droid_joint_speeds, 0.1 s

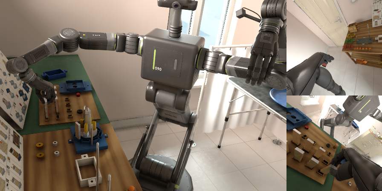R joints 100 55 -114 50 129 -107 -138, 442 -471 119, 0 0 -100, -67 74 0, 5, tips 15 37 124, 24 57 125, 6 58 124, -10 41 57, -21 40 52. L joints 111 62 -48 91 80 -115 24, 421 395 477, 0 0 -100, -100 0 0, 96, tips 15 12 123, 21 -106 124, 4 -106 125, -13 -107 122, -28 -104 102. Torso joints 274. Base. Camera 1345 381 816, -82 -32 -47, -40 91 8

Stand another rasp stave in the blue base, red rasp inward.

[0.15, -0.02, 0.08, 0.59, 0.22, 0.37, 0.96, 1.00, 0.000, 0.000, 0.000, 0.000, 0.000, 0.000, 0.000, 0.000, 0.000, -0.005, 0.023, -0.010, 0.000, 0.000, 0.000, -0.16, 0.09, -0.01, 0.11, 0.03, 0.11, 0.03, 0.00, 0.000, 0.000, 0.000, 0.000, 0.000, 0.000, 0.000, 0.000, 0.000, 0.000, 0.000, 0.000, 0.000, 0.000, 0.000, 0.043, 0.000, 0.000, 0.00]
